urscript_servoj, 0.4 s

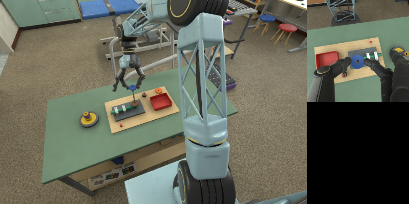R joints 16 37 28 93 -5 78 -66, 647 75 1022, -43 12 -90, 20 98 3, 34, tips 0 -31 176, 30 99 174, 0 27 178, -30 99 174. Torso joints 482. Base. Head -20 50. Camera 13 177 1629, 60 -22 -77, -34 -94 0
servoj([0.2835, 0.6400, 0.4912, 1.6269, -0.0948, 1.3618, -1.1527])
rq_move(198)
set_thumb([0.000, -0.031, 0.176])
set_index([0.030, 0.099, 0.174])
set_middle([0.000, 0.027, 0.178])
set_ring([-0.030, 0.099, 0.174])
set_torso([0.482])
set_base([0.000, 0.000, 0.0000])
set_head([-0.3490, 0.8740])

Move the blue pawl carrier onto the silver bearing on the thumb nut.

servoj([0.2810, 0.6987, 0.4862, 1.5368, -0.1489, 1.4186, -1.2325])
rq_move(224)
set_thumb([0.000, -0.022, 0.173])
set_index([0.030, 0.096, 0.176])
set_middle([0.000, 0.015, 0.174])
set_ring([-0.030, 0.096, 0.176])
set_base([0.000, 0.000, 0.0001])
set_head([-0.3479, 0.8740])
